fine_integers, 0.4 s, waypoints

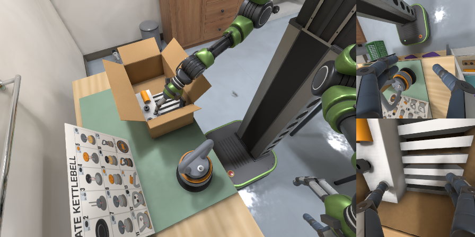R 449 -149 115, 25 2 -97, -97 -5 -26, 121, tips 0 -70 145, 12 68 146, -12 68 146. L 264 391 263, -15 -40 -90, 30 85 -43, 70, tips 0 44 145, 12 -43 147, -12 -43 147. Base. Camera 575 333 776, -18 -52 -83, -92 40 -5
44867,-14913,11512,-21296,20289,-2602,12133,0,-7031,14509,1152,6812,14643,-1152,6814,14648,26381,39059,26342,-5120,-29492,6619,6955,0,4390,14546,1152,-4275,14666,-1151,-4275,14666,0,0,0

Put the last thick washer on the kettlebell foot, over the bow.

44789,-16696,12716,-20797,21045,-2638,11629,0,-6522,14690,1152,6767,14620,-1152,6770,14622,26423,39021,26350,-5116,-29488,6606,6999,0,4402,14553,1151,-4307,14667,-1152,-4307,14667,-2,-4,-3
